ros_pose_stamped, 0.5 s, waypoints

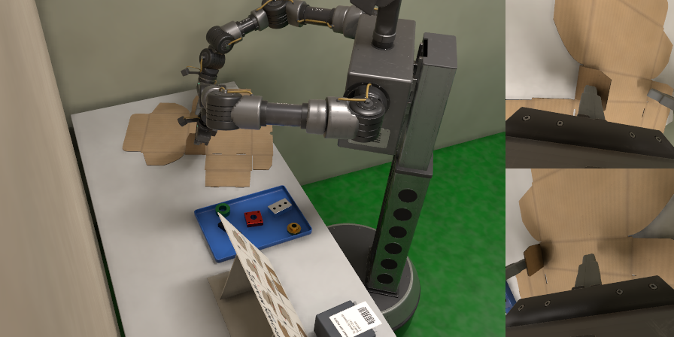R 677 -118 56, 18 40 -90, 36 -88 -32, 0. L 627 49 56, 37 -24 -90, 16 -94 31, 0. Base. Camera 86 1541 1370, 16 -72 -68, -97 -23 1
right_pose: {position: {x: 0.6765, y: -0.1185, z: 0.0560}, orientation: {x: -0.961, y: -0.163, z: -0.126, w: 0.186}}
right_gripper: {position: 0.0000}
left_pose: {position: {x: 0.6272, y: 0.0486, z: 0.0565}, orientation: {x: 0.968, y: 0.110, z: 0.174, w: 0.141}}
left_gripper: {position: 0.0000}
base: {forward: 0.0000, left: 0.0000, turn_left: 0.000}

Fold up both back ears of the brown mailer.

right_pose: {position: {x: 0.6713, y: -0.0999, z: 0.0214}, orientation: {x: -0.949, y: -0.172, z: -0.120, w: 0.235}}
left_pose: {position: {x: 0.6325, y: 0.0316, z: 0.0216}, orientation: {x: 0.960, y: 0.100, z: 0.181, w: 0.190}}
left_gripper: {position: 0.0003}
